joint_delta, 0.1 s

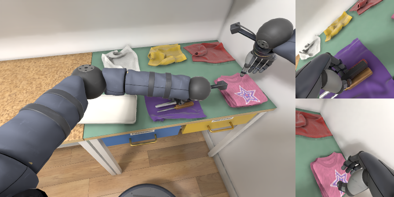R joints 87 55 -83 98 -128 91 -96, 601 -349 958, 0 0 -100, 74 -68 0, 30, tips 15 24 124, 21 69 125, 4 69 126, -12 70 122, -28 72 109. L joints 76 -2 -94 85 41 -95 105, 522 -101 835, 0 0 -100, -96 -28 0, 13, tips 16 -33 125, 21 -61 125, 4 -61 125, -12 -58 121, -28 -59 109. Torso joints 638. Base. Head 5 52. Camera 125 6 1342, 61 5 -79, 9 -100 0

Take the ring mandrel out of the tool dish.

R500500500500500500500501t500500500i500500501m500500500r500500500l500500500 L500500500500500500500501t500502500i501499500m500498500r500499500l500499500 B500500500
